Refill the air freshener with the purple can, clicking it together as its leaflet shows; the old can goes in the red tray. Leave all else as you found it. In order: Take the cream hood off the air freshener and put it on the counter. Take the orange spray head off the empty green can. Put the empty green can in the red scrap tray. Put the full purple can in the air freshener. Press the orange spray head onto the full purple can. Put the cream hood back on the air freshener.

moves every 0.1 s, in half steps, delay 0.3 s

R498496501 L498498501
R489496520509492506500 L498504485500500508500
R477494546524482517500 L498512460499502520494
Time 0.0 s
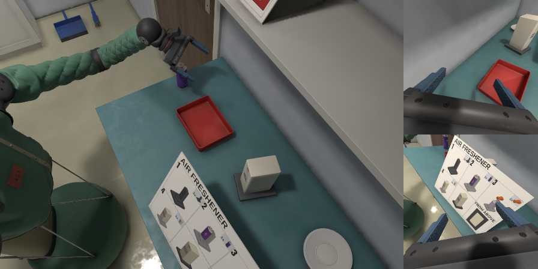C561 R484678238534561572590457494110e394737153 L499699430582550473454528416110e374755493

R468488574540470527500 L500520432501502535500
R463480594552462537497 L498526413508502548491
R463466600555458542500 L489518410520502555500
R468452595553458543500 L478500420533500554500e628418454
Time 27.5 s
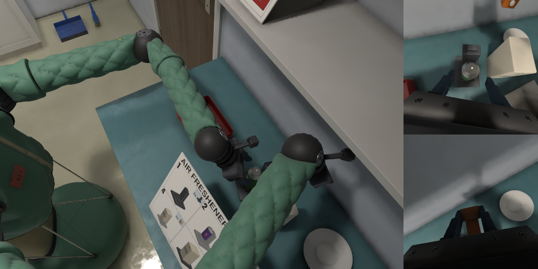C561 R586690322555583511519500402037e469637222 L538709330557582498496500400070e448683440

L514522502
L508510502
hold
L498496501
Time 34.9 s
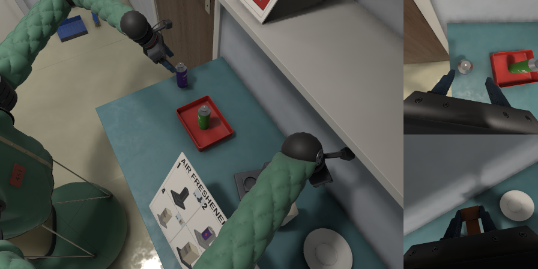C561 R586690323555583511519500402037e469638222 L472704441548587508518499402070e357683519

L498500499
L498498499
hold
hold
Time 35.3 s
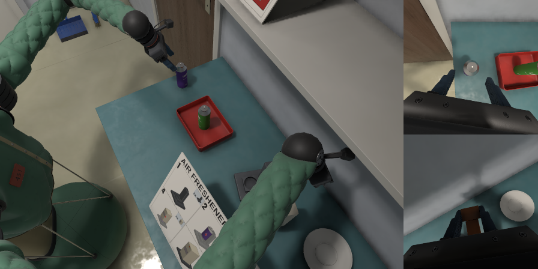C561 R586690323555583511519500402037e470638223 L472707443547588509520500402070e355684520

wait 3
L497496495
hold
L499496496
hold
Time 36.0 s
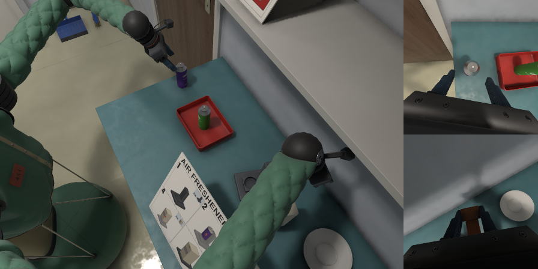C561 R586690323555583511519500402037e470638222 L472707443547588509520500402070e354685520

hold
L506512500
L516530500
L525546500
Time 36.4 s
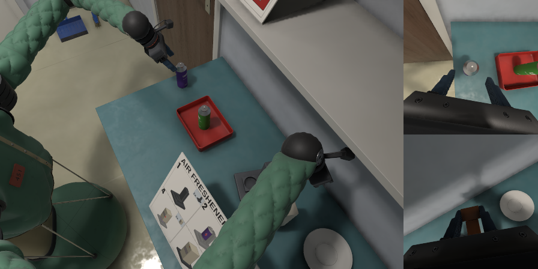C561 R586690323555583511519500402037e470638222 L472707443547588509520500402070e355685520

L529554501
L526548503
L520538501
L515528500
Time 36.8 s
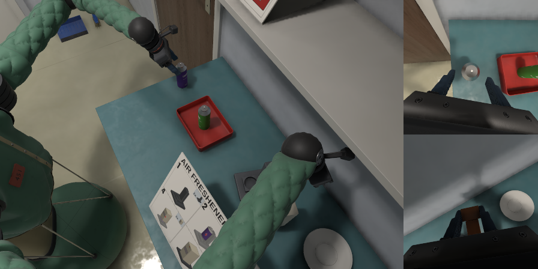C561 R586690323555583511519500402037e470638222 L476713443547588509520500402070e356687520

L511522499
L506510500
hold
hold
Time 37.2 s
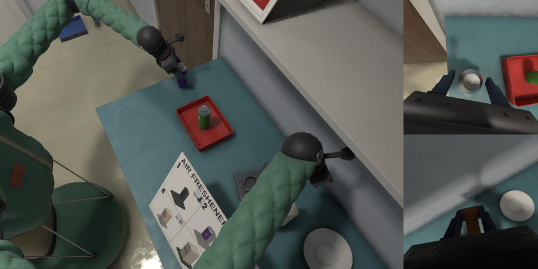C561 R586690323555583511519500402037e469638222 L481723444547588509520500402070e359691519

L499496498501500498460
L499496498500500500460
L499496498500500500460
L499496498500500500460
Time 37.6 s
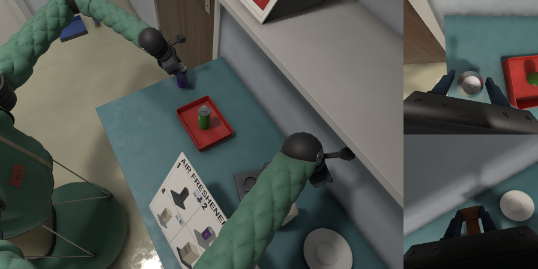C561 R586690323555583511519500402037e470638222 L482724444547588510520500402070e359692519

L499498498500500500460
L499496498500500500490
L499496498500500500490
L499496498500500500490
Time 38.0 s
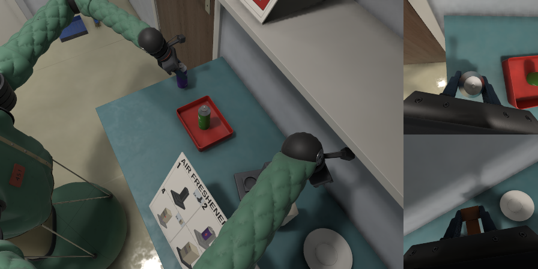C561 R586690323555583511519500402037e469638222 L482724444547588509520500402044e359692519

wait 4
L499468498e511488499
L503438495e519480497
L526420486502502501500e549476486
L551418472502504501500
L571432459500504500500
L580448447501504498500
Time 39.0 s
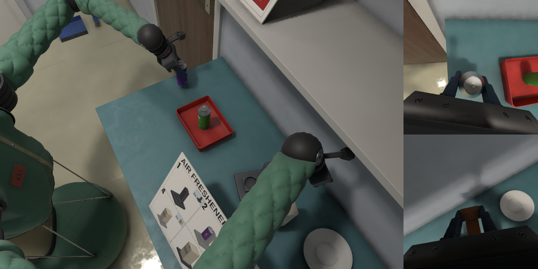C561 R586690323555583511519500402037e469638222 L482719444547588509520500402044e360689519

L582466433501506498500
L575482423501506498500
L568492417501504498500e600498444
L567496410501504498500e599496440
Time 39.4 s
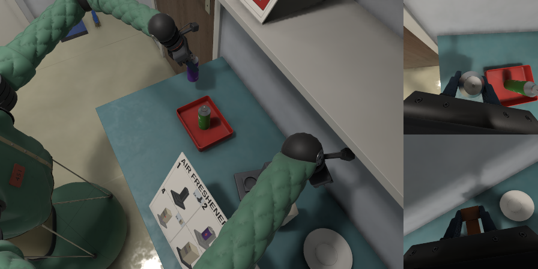C561 R586690322555583511519500402037e470638222 L496705436547588508517500401044e377684513

L568498408500506500500e596500437
L567500412500506500500e593502432
L569500413
L566498414501504498500
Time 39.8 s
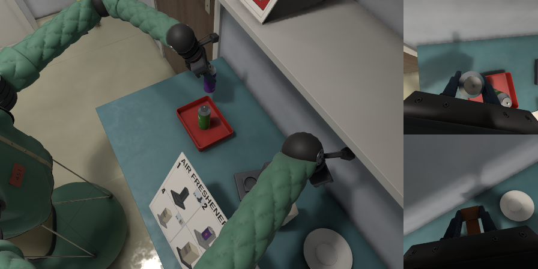C561 R586689323555583511519500402037e469637222 L512703419548588506513500401044e398683502

L565496412501506498500
L562500409501506498500
L554502405499506498500
L545502400498506499500
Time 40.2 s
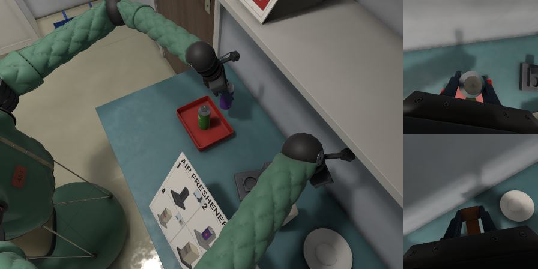C561 R586690322555583511519500402037e469638222 L527704400547588505510500400044e416682487

L527504398500504500500
L512506393501504498500
L500506390501506498500e549500426
L491506394500506500500e544502429
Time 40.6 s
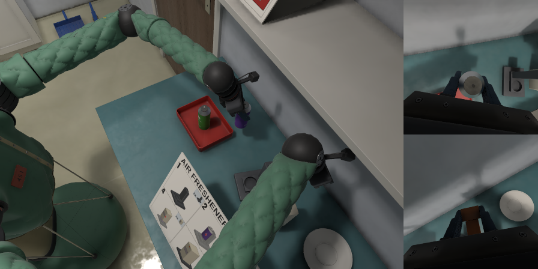C561 R586690322555583511519500402037e469638222 L539705380548588502505500400044e431682471

L487504393498504499500
L487508393498504499500
L488508391500506500500
L490508398500506500500
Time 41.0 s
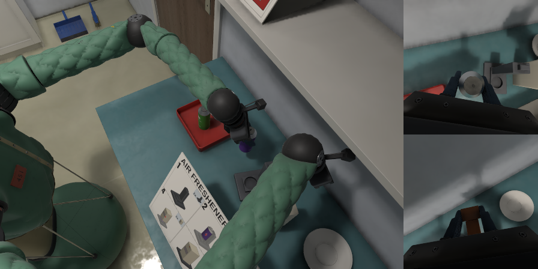C561 R586690322555583511519500402037e469638222 L541707356548588501501501400044e441681456

L512506431
L534504468
L531508492
L515510500
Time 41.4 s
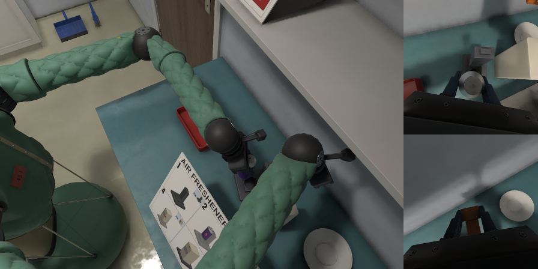C561 R586690322555583511519500402037e469638222 L539710333548588499498500400044e448681441

L505508503
L499502502
L499500502
hold
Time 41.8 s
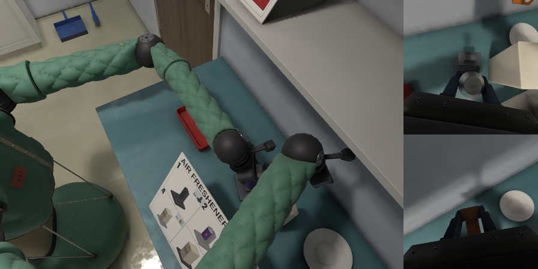C561 R586690322555583511519500402037e469637223 L545712329548588499498500400044e451682435

hold
hold
hold
hold
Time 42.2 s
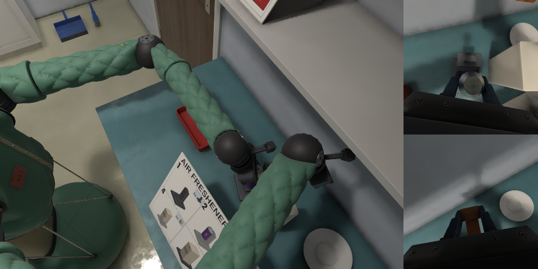C561 R586690322555583511519500402037e469637222 L545713329548588499497500400044e451683434

L495496505
hold
hold
L498494501
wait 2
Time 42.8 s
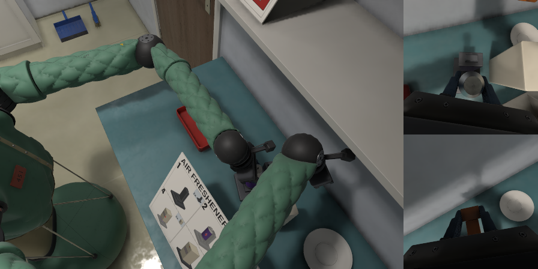C561 R586690322555583511519500402037e469637222 L545714329548588499498500400044e450683435

L498502501
L498510501500502500500
L498516501
L498514501
L496508501
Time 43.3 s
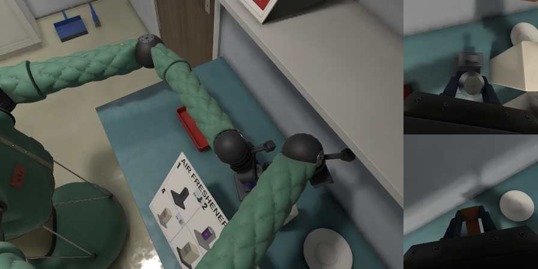C561 R586690322555583511519500402037e469637222 L545714329548588499497500400044e450683435

hold
hold
L498502501
L498508501
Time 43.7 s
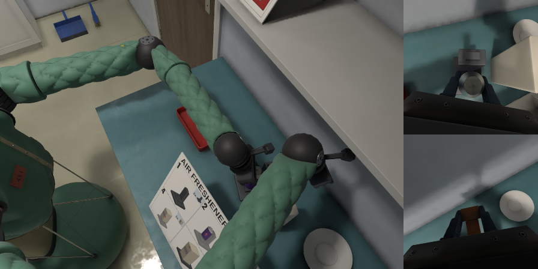C561 R586690322555583511519500402037e469638222 L545718329548588498497500400044e450685435

L498508501
L498502501501500498526
hold
hold
